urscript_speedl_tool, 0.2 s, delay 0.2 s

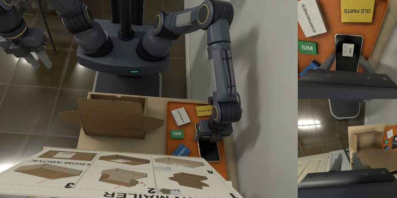R -291 606 460, 22 97 -6, 97 -23 -4, 31. L 275 873 336, 0 100 0, 100 0 4, 75. Base. Camera 890, 5 87 50, 100 -6 0

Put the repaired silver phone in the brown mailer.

speedl(in_tool([0.000, 0.000, 0.000, 0.00, 0.00, 0.00]), a=5) # right
rq_move(184) # right
speedl(in_tool([0.059, -0.117, -0.140, 0.00, 0.01, -0.55]), a=5) # left
rq_move(110) # left
set_base([0.000, 0.000, 0.00])
